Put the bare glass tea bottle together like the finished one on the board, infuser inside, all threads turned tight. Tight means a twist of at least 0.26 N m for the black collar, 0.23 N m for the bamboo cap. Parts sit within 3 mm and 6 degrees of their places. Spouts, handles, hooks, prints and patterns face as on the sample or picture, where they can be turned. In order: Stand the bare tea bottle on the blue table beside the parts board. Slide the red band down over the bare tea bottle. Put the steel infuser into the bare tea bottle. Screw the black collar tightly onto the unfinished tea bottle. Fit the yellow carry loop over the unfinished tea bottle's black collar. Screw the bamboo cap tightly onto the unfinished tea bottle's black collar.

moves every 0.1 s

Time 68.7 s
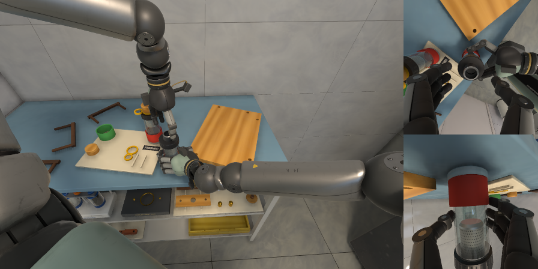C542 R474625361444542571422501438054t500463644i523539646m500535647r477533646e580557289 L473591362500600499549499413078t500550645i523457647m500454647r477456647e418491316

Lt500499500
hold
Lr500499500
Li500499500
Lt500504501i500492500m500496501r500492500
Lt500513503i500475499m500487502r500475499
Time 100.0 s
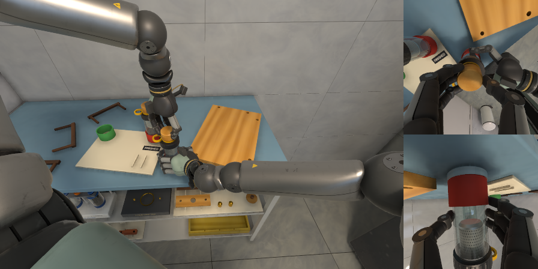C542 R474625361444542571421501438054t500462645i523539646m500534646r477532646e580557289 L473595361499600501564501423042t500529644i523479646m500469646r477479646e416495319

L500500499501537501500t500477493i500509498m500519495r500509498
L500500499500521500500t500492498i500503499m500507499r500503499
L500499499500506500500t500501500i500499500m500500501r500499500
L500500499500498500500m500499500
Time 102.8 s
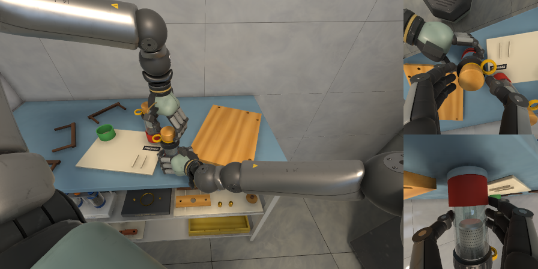C543 R474625361444542571422501438054t500462645i523539646m500534646r477532646e580557289 L474595361500600500403500525057t500538645i523463647m500463647r477464647e413502323

L501499499500445499500
L500499499500445499500e502498500
L499499499500447500500
L500499499500445500500
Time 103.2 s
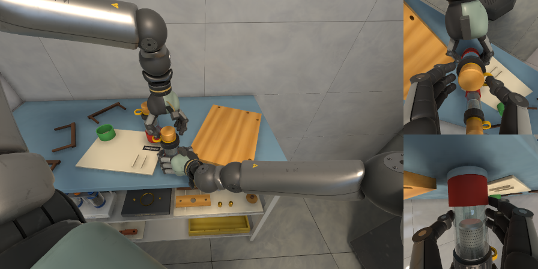C543 R474625361444542571422501438054t500462645i523539646m500534646r477532646e580557289 L473595362500600500416500446057t500538645i523463647m500463647r477464647e413502323

L501499499500446499500t500498500i500502500m500502500r500502500
L500499499500445500500t500495500i500505500m500505500r500506500
L499499499500449500500t500491500i500509500m500509500r500509500
L500499499500469500500t500489500i500511500m500511500r500511500
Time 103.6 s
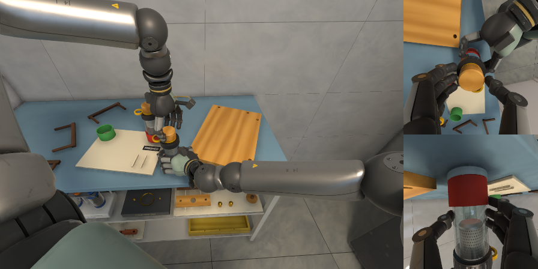C543 R474625361444542571422501438054t500462645i523539646m500534646r477532646e580557289 L473595362500600500479500402050t500535645i523467647m500467647r477468647e412504324

L500499499500488500500t500487500i500512500m500512500r500512500
Rt500533490m500480496r500481495 Lt500501500i500512500m500500499r500512500
Lt500498499m500502499r500504500
Lt500486496i500503499m500509498r500504498
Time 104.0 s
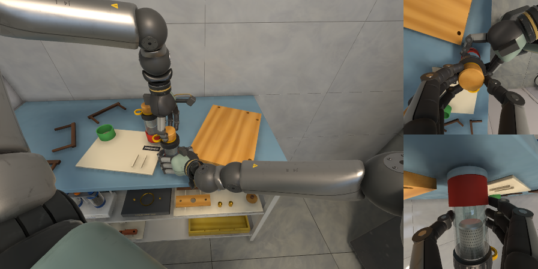C542 R474625361444542571422501438054t500462645i523539646m500534646r477532646e580557289 L473595362500600500490500401046t500534646i523479647m500470647r477480647e412504324

Lt500472491i500506497m500515497r500508496
Lt500464485i500511495m500519495r500513494
Lt500466486i500512495r500512495
Lt500466486i500514495m500521494r500513495
Lm500522494
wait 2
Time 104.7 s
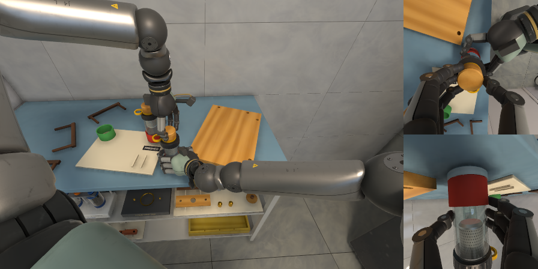C542 R474625361444542571421501438054t500462645i523539646m500534646r477532646e580557289 L473595362500600500490500401042t500530645i523479646m500470647r477481646e412504324

L501499499501513500500
L501499499501527500500
L500499500500540500500
L500499500500550500500
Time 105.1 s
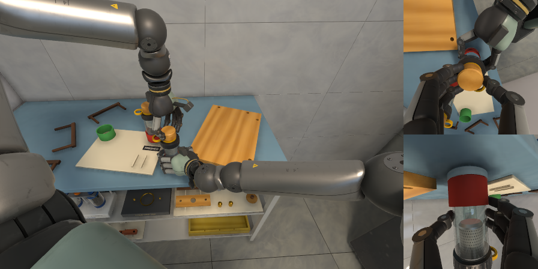C542 R474625361444542571421501438054t500462645i523539646m500534646r477532646e580557289 L473595362500600500447500415042t500530645i523479646m500470647r477481646e412503323

L501499500500555500500
L501499499500555501500
L501499499501555501500
L501499500501555500500e504496499
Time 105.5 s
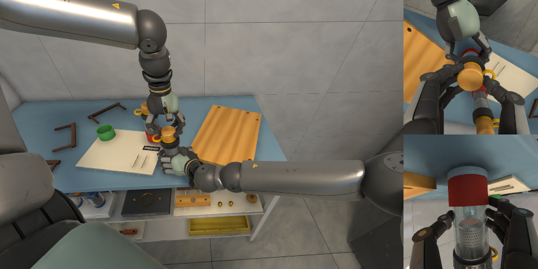C542 R474625361444542571421501438054t500462645i523539646m500534646r477532646e580558289 L473595362500600500402500481042t500529645i523479646m500470647r477481646e414500322

L501499500500555500500
L501499499500554501500
L501499499501555501500
L501499499501555501500
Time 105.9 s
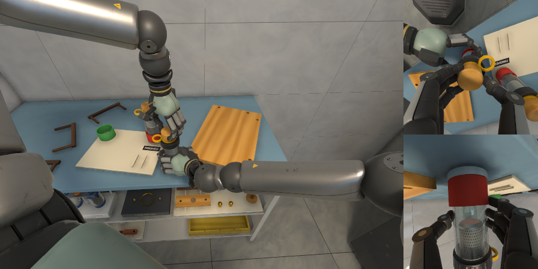C542 R474625361444542571421501438054t500462645i523539646m500534646r477532646e580558289 L473596362500600500419500559042t500529645i523479646m500469647r477481646e415497320

L501499499500554501500
L501499499500553501500e505495499
L501499499501544500500e499504503
L500499499501536500500
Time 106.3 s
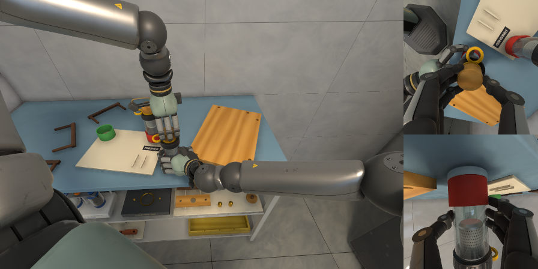C542 R474625361444542571421501438054t500462645i523539646m500534646r477532646e580557289 L474596362500600499472501596042t500529645i523479646m500469647r477481646e416496320

R500499498 L500499499501531500500
L501499498501530501500e503498500
L501499498501530501500
L501499499501529500500e499502502
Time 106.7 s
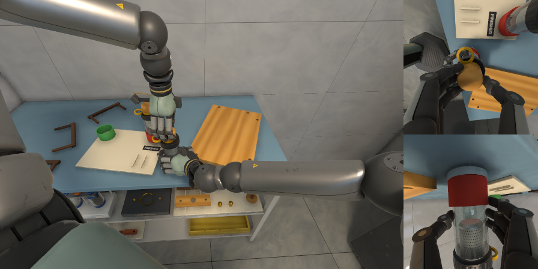C543 R474625361444542571422501438054t500462645i523539646m500534646r477532646e580557289 L474596362499600499523501597042t500529645i523479646m500469647r477481646e417495319

L500499499501529500500e496506504
L500499499501530500500
L500499499501530500500
L500499499501531500500
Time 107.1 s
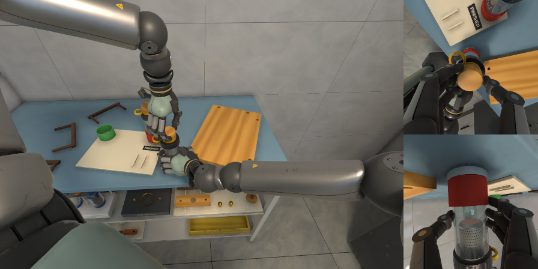C543 R474625361444542571421501438055t500462645i523539646m500534646r477532646e580557289 L474596362500600499564501577042t500529645i523479646m500469647r477481646e417495320

L500499499501530500500e501499500
L500499499501529500500e496506504
L500499499501529499500
L500499499501530500500
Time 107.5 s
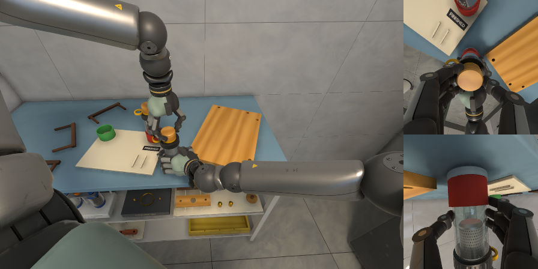C543 R474626361444542571421501438054t500462645i523539646m500534646r477532646e580557289 L474596362500600500588500547042t500529645i523479646m500469647r477481646e416496320

L500499499501530500500
L500499499500530500500
L500499499500530500500e500501501
L500499499501530500500e495508504
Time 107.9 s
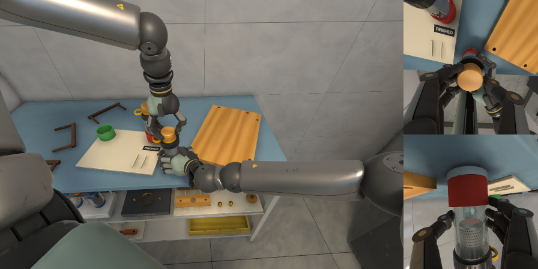C542 R474625361444542571421501438054t500462645i523539646m500534646r477532646e580557289 L473596362499600500600501498042t500529645i523479646m500469647r477481646e417494319

L500499499501530499500
L500499499500530499500
L500499499500530500500
L500499500500530500500e503498500
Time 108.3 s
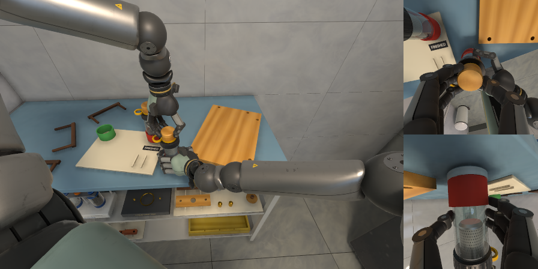C542 R474625361444542571421501438054t500462645i523539646m500534646r477532646e580557289 L473596362500600500589500454042t500529645i523478646m500469647r477481646e417494319

L500499500500529500500
L500499500500530500500t500468487i500515495m500523494r500512496
L500499499501531500500
R500499498500500500500 L501499498500490500500
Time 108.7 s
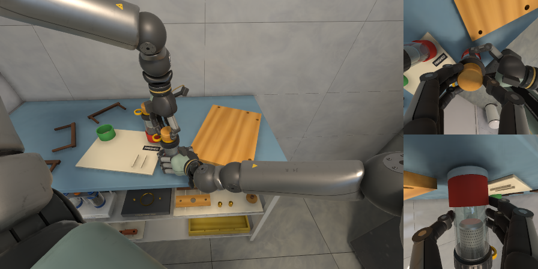C542 R474625362445542572421501439054t500463644i523539646m500535647r477533646e580558289 L473596362499600500566500425042t500529645i523478646m500469647r477481646e418493318

R500499498500499500500
R500499499 L500499500
hold
hold
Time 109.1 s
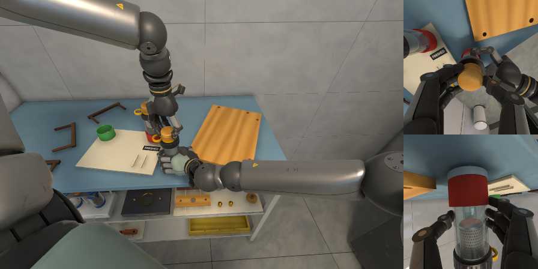C542 R474625361444543571422500438054t500462645i523539646m500534646r477532646e580557289 L473596362499600499578500437042t500529645i523479646m500469647r477481646e418493319

L500499499500505500500e497507505
L500499499500512500500e494510506
L500499499500513500500
L500499499500510500500
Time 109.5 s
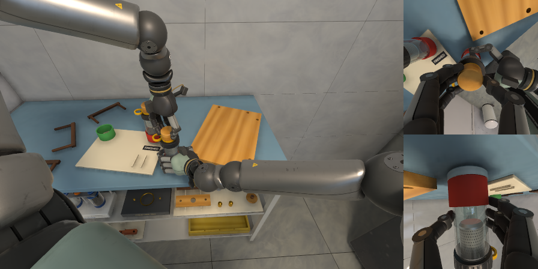C543 R474625362445543572421501439054t500463644i523539646m500535647r477533646e580557289 L473596362499600499567500426042t500529645i523478646m500469647r477481646e417495320

L500499498500506500500
hold
hold
hold
R501499499500499500500t500516497i500492499m500489498r500489498 L501499499500500500500
